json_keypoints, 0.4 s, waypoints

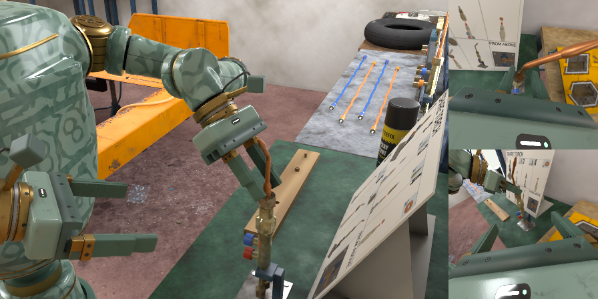R 428 -116 286, 54 75 -37, 81 -58 0, 110. L 538 68 250, 68 -15 -71, -22 -98 0, 34. Base. Camera 719 -432 602, -39 78 -48, 90 44 -1
{"right": {"points": [362.9, -206.3, 330.6, 375.2, -77.9, 286.2, 480.8, -153.8, 286.2]}, "left": {"points": [455.9, 86.6, 335.3, 532.1, 41.9, 249.7, 543.8, 94.3, 249.6]}, "base": [0.0, 0.0, 0.000]}

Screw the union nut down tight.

{"right": {"points": [363.5, -206.1, 330.6, 375.8, -77.7, 286.1, 481.4, -153.6, 286.2]}, "left": {"points": [453.9, 60.7, 317.2, 541.3, 46.1, 231.9, 533.4, 99.1, 231.6]}}
